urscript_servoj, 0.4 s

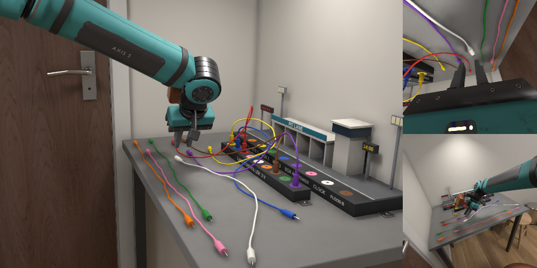R joints -9 -4 120 41 65 -100, 569 215 58, -1 60 -80, -100 -2 0, 22. Camera 292 -757 342, 31 92 -25, 95 -32 1
servoj([-0.1574, -0.0722, 2.0932, 0.7159, 1.1354, -1.7500])
rq_move(203)

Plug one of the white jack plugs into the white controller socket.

servoj([-0.1068, -0.0112, 2.1290, 0.8961, 1.2443, -2.0162])
rq_move(210)
